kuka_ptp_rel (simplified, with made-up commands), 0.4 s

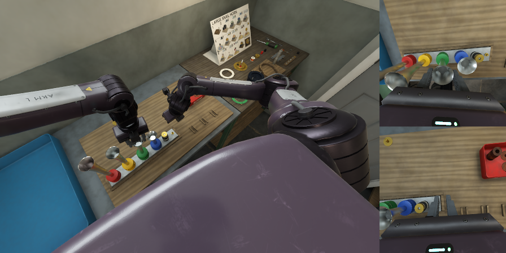R joints 43 50 -61 106 -66 -42 -64, 496 -187 142, 37 5 -93, 14 -99 0, 16. L joints 99 6 -116 92 -71 7 172, 440 11 195, 0 10 -99, -5 -99 -10, 49. Torso joints 908. Camera 112 -38 752, 41 -27 -87, -55 -83 0

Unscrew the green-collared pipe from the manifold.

R: PTP_REL {A1 -0.06, A2 0.12, A3 0.01, A4 0.15, A5 0.06, A6 0.00, A7 0.01}
L: PTP_REL {A1 -0.34, A2 7.40, A3 0.47, A4 5.18, A5 4.15, A6 -2.18, A7 -2.05}
L: GRIP(38.9)
